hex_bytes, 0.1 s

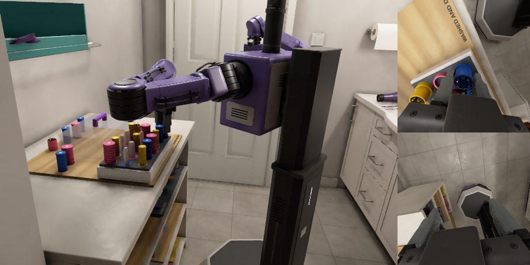R 277 204 1527, 0 100 0, 99 0 -15, 94. L -121 373 1051, 0 100 0, 68 0 -73, 37. Camera 1266, 1 34 94, 100 -4 0

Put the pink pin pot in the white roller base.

8008008008008008000007FE7EE76A8008008009C1
